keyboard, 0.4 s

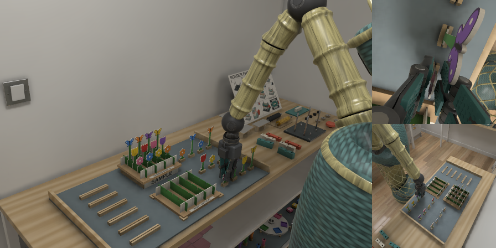R 206 768 1190, 0 100 0, 71 0 -70, 14. Base. Camera 833, 2 42 91, 100 -5 0

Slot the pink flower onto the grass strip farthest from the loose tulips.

> s1 x14
